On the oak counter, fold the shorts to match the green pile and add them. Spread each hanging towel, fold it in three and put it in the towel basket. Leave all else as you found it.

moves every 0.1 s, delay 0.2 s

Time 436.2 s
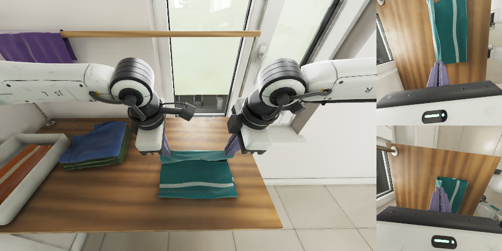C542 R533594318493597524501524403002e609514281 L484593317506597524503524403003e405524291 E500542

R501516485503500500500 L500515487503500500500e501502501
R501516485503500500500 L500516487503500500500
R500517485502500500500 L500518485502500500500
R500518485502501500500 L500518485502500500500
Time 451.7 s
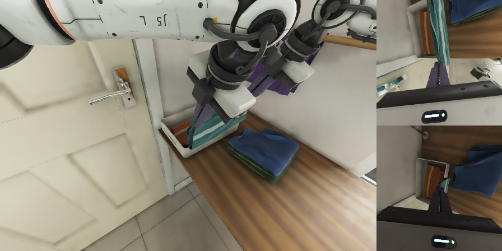C542 R548566352471591529552540425004e615515275 L507565323481591536554540426003e445504292 E500542

R500498498501501499500
hold
hold
hold
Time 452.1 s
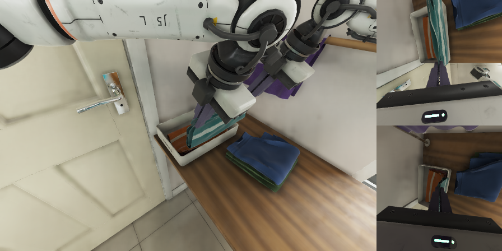C542 R548565352472591530551541424004e615515275 L507565324481591537554541426003e445504293 E500542

hold
hold
R500500500
hold
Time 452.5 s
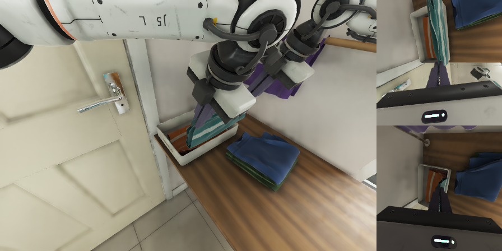C542 R548565352472591530551541424004e615515275 L507565324481591537554541426003e445504293 E500542

hold
hold
hold
hold
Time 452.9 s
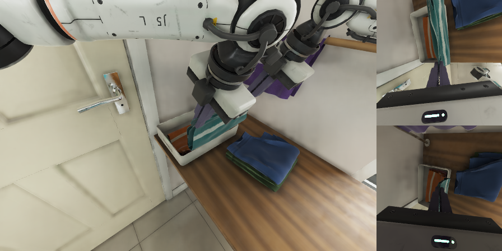C542 R548565352472591530551541424004e615515275 L507565324481591537554541426003e445504293 E500542

hold
hold
hold
hold
